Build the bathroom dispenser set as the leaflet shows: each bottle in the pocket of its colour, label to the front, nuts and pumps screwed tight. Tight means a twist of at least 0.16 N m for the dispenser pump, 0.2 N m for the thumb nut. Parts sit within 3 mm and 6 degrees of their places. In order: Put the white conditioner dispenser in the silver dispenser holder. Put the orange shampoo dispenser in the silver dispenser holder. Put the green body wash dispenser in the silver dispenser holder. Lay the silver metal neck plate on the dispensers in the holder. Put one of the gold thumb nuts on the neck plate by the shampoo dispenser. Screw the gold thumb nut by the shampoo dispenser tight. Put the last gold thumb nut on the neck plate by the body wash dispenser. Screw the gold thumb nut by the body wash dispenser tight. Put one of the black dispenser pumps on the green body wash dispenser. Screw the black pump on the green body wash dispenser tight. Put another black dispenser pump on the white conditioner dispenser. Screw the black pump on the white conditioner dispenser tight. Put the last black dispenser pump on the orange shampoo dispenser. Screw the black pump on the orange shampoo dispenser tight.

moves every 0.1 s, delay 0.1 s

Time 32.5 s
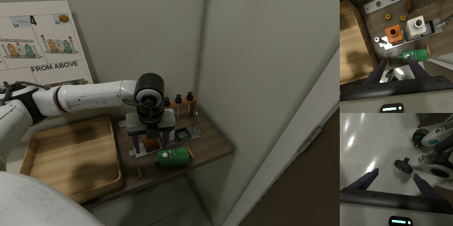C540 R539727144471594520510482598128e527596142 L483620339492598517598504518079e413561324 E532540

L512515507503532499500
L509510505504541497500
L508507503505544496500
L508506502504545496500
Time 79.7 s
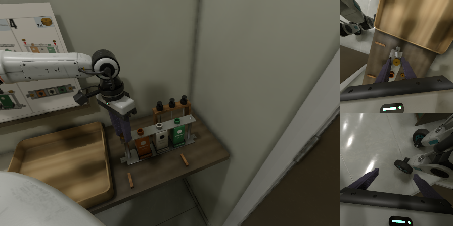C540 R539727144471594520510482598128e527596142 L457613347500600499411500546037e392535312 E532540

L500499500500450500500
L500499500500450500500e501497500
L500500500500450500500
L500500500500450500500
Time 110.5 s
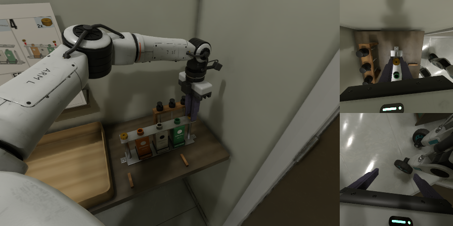C540 R539727144471594520510482598128e528596142 L519613374500600500534500406025e457533332 E532540

L500501500500554500500
L500501500500555500500
L500501500500554500500
L500501500500554500500e501500500
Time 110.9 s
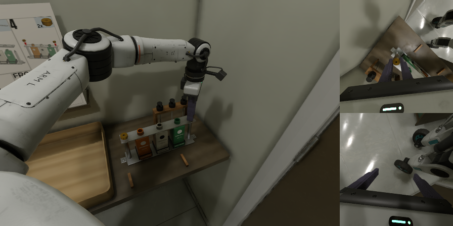C540 R539727144471594520510482598128e528596142 L519613374501600500453500412025e457535332 E532540

L500501500500554500500
L500501500500554500500
L500501500500554500500
L500501500500554500500
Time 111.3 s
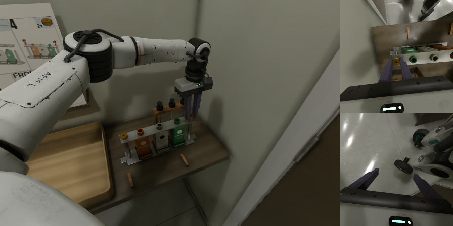C540 R539727144471594520510482598128e528596142 L519613374500600500403500475025e457535333 E532540

L500501500500554500500
L500501500500555500500
L500501500500551500500
L500501500500531500500
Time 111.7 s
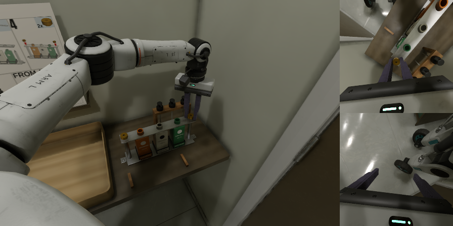C540 R539727144471594520510482598128e528596142 L519613374500600500415500553025e457537333 E532540

hold
L500501500500502500500
hold
hold
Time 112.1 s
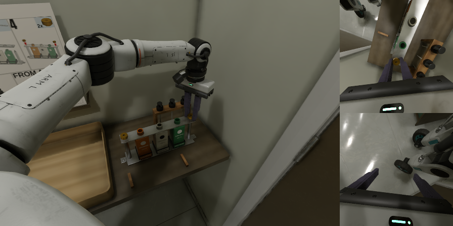C540 R539727144471594520510482598128e528596142 L519613374500600500421500561025e457537333 E532540

L500501500500499500513
hold
hold
hold
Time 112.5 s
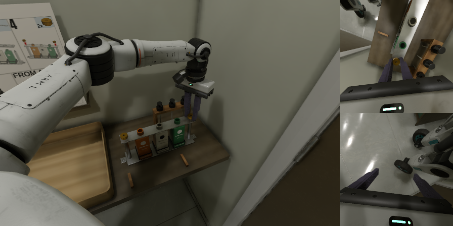C540 R539727144471594520510482598128e528596142 L519613374500600500421500561025e457537333 E532540

hold
hold
L500500500500496500500
L500500500500478500500
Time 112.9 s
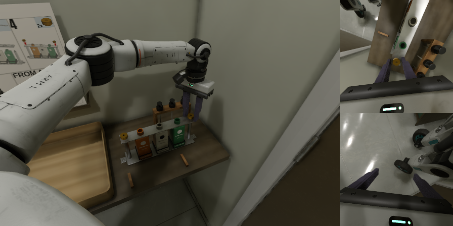C540 R539727144471594520510482598128e528596142 L519613374500600499419500559038e457537333 E532540

L500500500500459500500e501496500
L500499500500450500500
L500499500500448500500
L500500500500448500500
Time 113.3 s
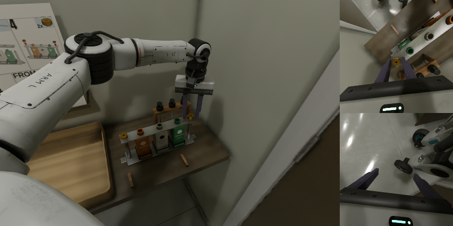C540 R539727144471594520510482598128e528596142 L519613374500600500400500492038e457536333 E532540

L500500500500449500500
L500500500500449500500
L500500500500448500500e500494499
L500500500500448500500
